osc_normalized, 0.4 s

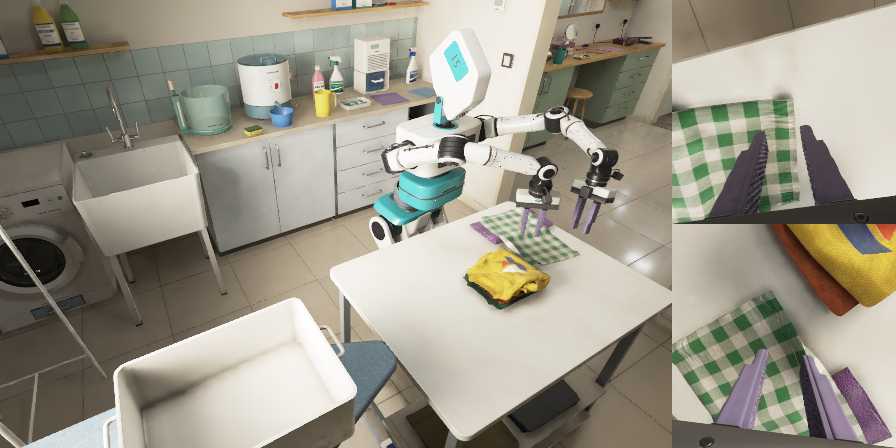R 512 -1 110, 2 10 -99, -80 -60 -8, 35. L 605 166 109, 11 -17 -98, 97 -21 14, 35. Base. Camera 1048 -1199 952, -68 46 -57, 57 82 -3

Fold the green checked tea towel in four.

[-0.177, 0.048, 0.040, -0.068, -0.012, 0.427, 0.41, -0.039, 0.022, 0.035, -0.007, -0.003, 0.000, 0.45, 0.000, 0.000, 0.000]
